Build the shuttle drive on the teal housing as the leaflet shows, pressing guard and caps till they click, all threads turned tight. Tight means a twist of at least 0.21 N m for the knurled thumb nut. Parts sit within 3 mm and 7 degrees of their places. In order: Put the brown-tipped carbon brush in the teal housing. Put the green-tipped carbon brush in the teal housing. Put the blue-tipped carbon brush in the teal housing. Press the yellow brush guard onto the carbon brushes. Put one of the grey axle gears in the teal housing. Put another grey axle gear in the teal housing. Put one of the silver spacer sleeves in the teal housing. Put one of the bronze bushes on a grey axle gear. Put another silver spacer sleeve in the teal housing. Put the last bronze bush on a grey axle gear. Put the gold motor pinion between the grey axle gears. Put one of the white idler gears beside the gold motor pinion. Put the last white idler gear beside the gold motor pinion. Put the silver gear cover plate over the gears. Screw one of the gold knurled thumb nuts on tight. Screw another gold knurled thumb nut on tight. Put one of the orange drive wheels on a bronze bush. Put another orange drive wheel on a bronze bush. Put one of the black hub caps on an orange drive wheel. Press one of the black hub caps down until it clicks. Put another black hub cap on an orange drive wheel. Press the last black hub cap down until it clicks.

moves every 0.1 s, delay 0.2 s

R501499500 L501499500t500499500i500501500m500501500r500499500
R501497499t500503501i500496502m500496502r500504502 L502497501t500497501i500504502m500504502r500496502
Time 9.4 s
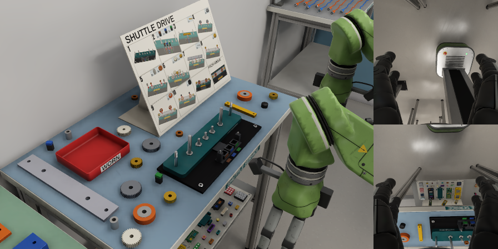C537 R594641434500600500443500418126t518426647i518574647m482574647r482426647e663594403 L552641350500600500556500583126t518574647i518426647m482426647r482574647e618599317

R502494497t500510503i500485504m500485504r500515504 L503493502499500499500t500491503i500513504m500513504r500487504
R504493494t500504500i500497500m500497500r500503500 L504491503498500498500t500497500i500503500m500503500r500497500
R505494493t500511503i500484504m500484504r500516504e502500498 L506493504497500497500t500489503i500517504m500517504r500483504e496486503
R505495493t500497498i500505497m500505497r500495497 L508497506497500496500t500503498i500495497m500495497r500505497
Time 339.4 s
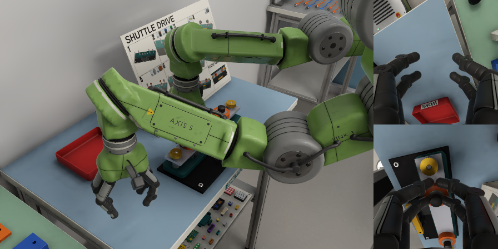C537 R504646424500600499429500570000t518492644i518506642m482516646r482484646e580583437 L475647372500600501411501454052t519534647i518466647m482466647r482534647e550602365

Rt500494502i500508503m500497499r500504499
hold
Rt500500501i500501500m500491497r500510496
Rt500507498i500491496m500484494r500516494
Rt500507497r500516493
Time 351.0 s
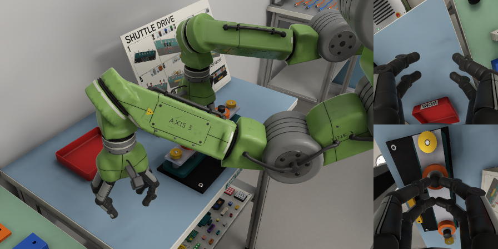C537 R510643431499600500429500570005t519490645i518511645m482505643r482493643e587583440 L475647372500600501411501454052t519534647i518466647m482466647r482534647e550602365

R500500501
Ri500508503
Rt500495501i500512503m500506501r500495501
R502500501t500493500i500516503m500507500r500493500
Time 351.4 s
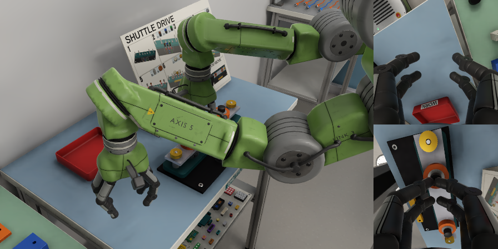C537 R510643431499600500429500570001t519489646i518506644m482510646r482489646e587583440 L475647372500600501411501454052t519534647i518466647m482466647r482534647e550602365

R502498501i500518503
R502493500i500508501
R503486501t500498500i500501500m500503500r500497500
R505479503t500498500r500497500
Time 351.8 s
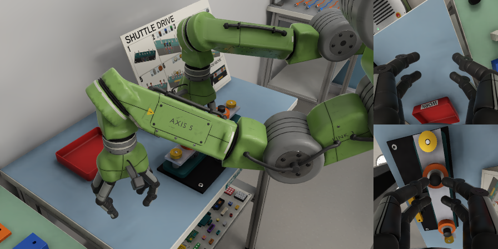C537 R510643431500600500429500570022t519482647i518520647m482518646r482483647e587583440 L475647372500600501411501454052t519534647i518466647m482466647r482534647e550603365

R507473507t500496500i500500499m500504500r500496500
R510467512t500493500i500504500m500506500r500493500
R512463515t500497500i500502500m500503500r500497500
R511466515t500494500i500507500m500507500r500493500
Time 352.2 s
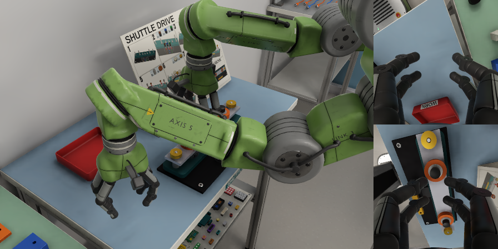C537 R511635432499600500429500570027t519479646i518522647m482521646r482479647e588579441 L475647372500600501411501454052t519534647i518466647m482466647r482534647e550602365

R509474512t500497500i500504500m500504500r500497500
R507483509t500495500i500506500m500505500r500495500
R505491505i500503500m500503500
R503497503
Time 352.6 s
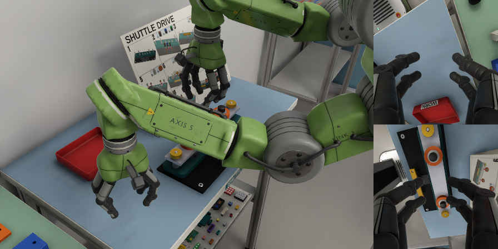C537 R515622438499600499429500570039t519472647i518527647m482527646r482473647e591575443 L475647372500600501411501454052t519534647i518466647m482466647r482534647e550602365

R502499501
hold
hold
hold
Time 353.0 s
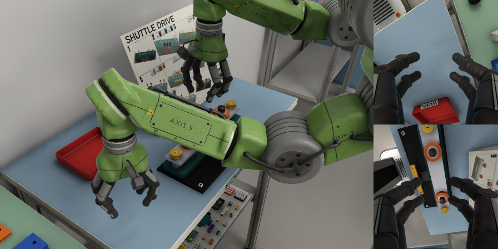C537 R516620439499600500429500570045t519470647i518530647m482530646r482470647e591575443 L475647372500600501411501454052t519534647i518466647m482466647r482534647e550602365

hold
hold
hold
hold
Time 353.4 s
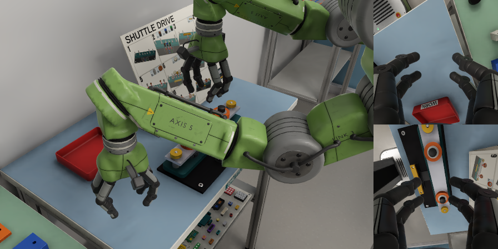C537 R516620439500600500429500570045t519470647i518530647m482530646r482470647e591575443 L475647372500600501411501454052t519534647i518466647m482466647r482534647e550602365

hold
hold
hold
hold
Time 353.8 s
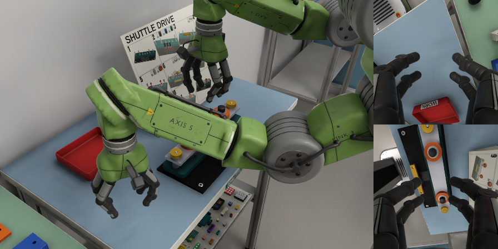C537 R516620439500600500429500570045t519470647i518530647m482530646r482470647e591575443 L475647372500600501411501454052t519534647i518466647m482466647r482534647e550602365

done
